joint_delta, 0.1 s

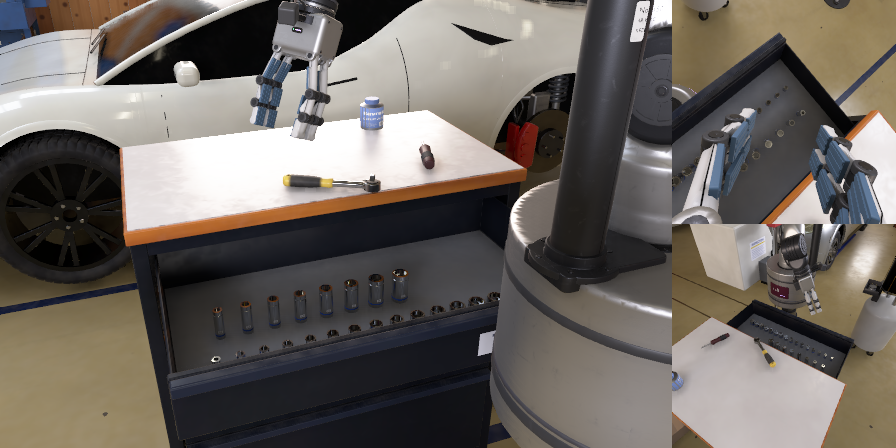R joints -30 29 99 30 53 65, 405 337 1207, -16 37 -92, 81 59 9, 66. Torso joints 237. Camera -458 539 1481, 85 -27 -45, -32 -95 -2

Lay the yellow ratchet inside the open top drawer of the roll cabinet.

R556514515560472488500
